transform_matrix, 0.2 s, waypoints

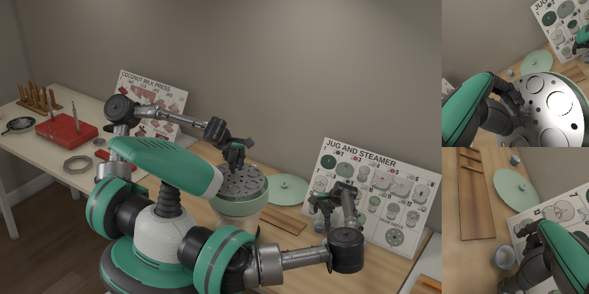R 624 -207 57, -1 -1 -100, 63 78 -1, 59, tips 15 -3 125, 15 98 125, 6 44 75, -10 41 66, -22 39 60. L 418 22 303, 1 1 -100, -99 -17 -1, 12, tips 15 -31 124, 25 -58 126, 5 -59 125, -10 -43 56, -22 -42 51. Base. Camera -666 -752 1234, 67 51 -54, 60 -80 -2
right matrix: -0.779 0.627 -0.008 0.624 0.628 0.779 -0.008 -0.207 0.001 -0.011 -1.000 0.057; gripper: 0.059; thumb: 0.015 -0.003 0.125; index: 0.015 0.098 0.125; middle: 0.006 0.044 0.075; ring: -0.010 0.041 0.066; little: -0.022 0.039 0.060
left matrix: 0.168 -0.986 0.008 0.418 -0.986 -0.168 0.008 0.022 -0.007 -0.010 -1.000 0.303; gripper: 0.012; thumb: 0.015 -0.031 0.124; index: 0.025 -0.058 0.126; middle: 0.005 -0.059 0.125; ring: -0.010 -0.043 0.056; little: -0.022 -0.042 0.051
base: 0.000 0.000 0.000

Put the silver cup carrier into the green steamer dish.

right matrix: -0.779 0.627 -0.007 0.624 0.628 0.779 -0.008 -0.207 0.001 -0.011 -1.000 0.057; gripper: 0.046; thumb: 0.015 0.005 0.124; index: 0.015 0.088 0.125; middle: 0.006 0.044 0.074; little: -0.021 0.039 0.060
left matrix: 0.177 -0.984 0.015 0.419 -0.984 -0.176 0.013 0.013 -0.010 -0.017 -1.000 0.294; gripper: 0.000; thumb: 0.019 -0.053 0.117; index: 0.022 -0.044 0.120; middle: 0.005 -0.050 0.122; ring: -0.011 -0.043 0.056; little: -0.021 -0.042 0.051
